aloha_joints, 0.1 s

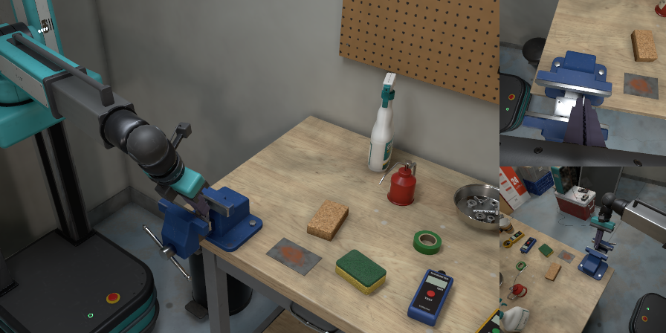R joints 10 94 198 27 -99 81, 752 4 122, -1 47 -89, 100 3 0, 2. Torso joints 671. Camera 1473 -664 944, -53 61 -59, 77 64 -2
[0.169, 1.638, 0.198, 0.480, -1.723, 1.422, 0.01, 0.671]

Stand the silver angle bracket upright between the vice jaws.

[0.169, 1.629, 0.198, 0.480, -1.716, 1.418, 0.19, 0.671]
